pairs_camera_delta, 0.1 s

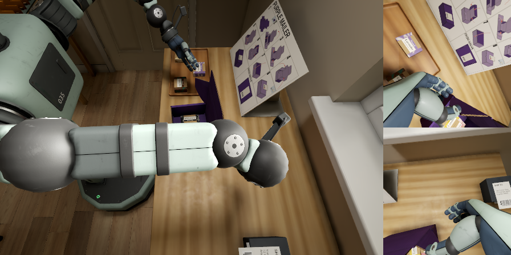R 124 57 484, -26 -33 90, 55 72 43, 64, tips 12 1 105, 18 78 106, 3 77 105, -10 78 102. L 9 -237 695, 50 82 -26, -33 -9 -94, 26, tips 12 -22 104, 17 -59 105, 4 -61 106, -11 -61 102. Base. Camera 1476, 0 -48 -88

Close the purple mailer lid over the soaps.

R: position x=+3 y=-1 z=-3 rotation rx=-5.1 ry=+3.1 rz=-7.9 grip=+1 thumb thumb_x=+0 thumb_y=+0 thumb_z=+0 index index_x=+0 index_y=+0 index_z=+0 middle middle_x=+0 middle_y=-1 middle_z=+0 ring ring_x=+0 ring_y=+0 ring_z=+0 | L: position x=-4 y=+1 z=+4 rotation rx=+4.2 ry=+4.5 rz=-5.6 grip=+1 thumb thumb_x=+0 thumb_y=+2 thumb_z=+0 index index_x=+0 index_y=-1 index_z=+0 middle middle_x=+0 middle_y=+2 middle_z=+0 ring ring_x=+0 ring_y=+0 ring_z=+0 | base forward=+0 left=+0 turn_left=+0.0
